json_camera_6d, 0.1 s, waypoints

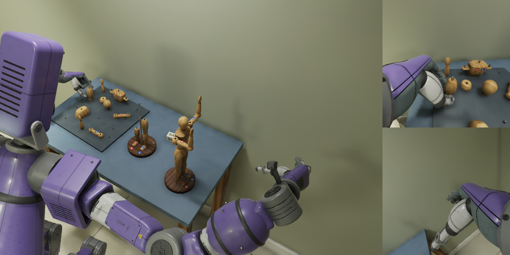R 244 105 948, -25 -17 95, 96 -15 23, 96, tips 15 -12 123, 21 106 124, 4 106 125, -13 107 122. L -475 -163 1580, 49 76 43, -41 63 -66, 19, tips 15 -23 124, 15 -70 125, 6 -44 74, -10 -40 66. Base. Camera 1094, 6 -70 -71
{"right": {"position": [0.244, 0.105, 0.948], "rotation": [-0.103, -0.974, -0.204, 0.962, -0.150, 0.230], "gripper": 0.096, "thumb": [0.015, -0.012, 0.123], "index": [0.021, 0.106, 0.124], "middle": [0.004, 0.106, 0.125], "ring": [-0.013, 0.107, 0.122]}, "left": {"position": [-0.475, -0.163, 1.580], "rotation": [0.771, -0.145, -0.620, -0.411, 0.632, -0.658], "gripper": 0.019, "thumb": [0.015, -0.023, 0.124], "index": [0.015, -0.070, 0.125], "middle": [0.006, -0.044, 0.074], "ring": [-0.010, -0.040, 0.066]}, "base": [0.000, 0.000, 0.000]}

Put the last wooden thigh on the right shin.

{"right": {"position": [0.243, 0.105, 0.948], "rotation": [-0.103, -0.974, -0.203, 0.962, -0.150, 0.230], "gripper": 0.096, "thumb": [0.015, -0.012, 0.123], "index": [0.021, 0.106, 0.124], "middle": [0.004, 0.106, 0.125], "ring": [-0.013, 0.107, 0.122]}, "left": {"position": [-0.468, -0.156, 1.580], "rotation": [0.771, -0.145, -0.620, -0.411, 0.631, -0.658], "gripper": 0.012, "thumb": [0.015, -0.028, 0.124], "index": [0.015, -0.064, 0.125], "middle": [0.007, -0.044, 0.073], "ring": [-0.010, -0.041, 0.065]}, "base": [0.000, -0.001, 0.000]}
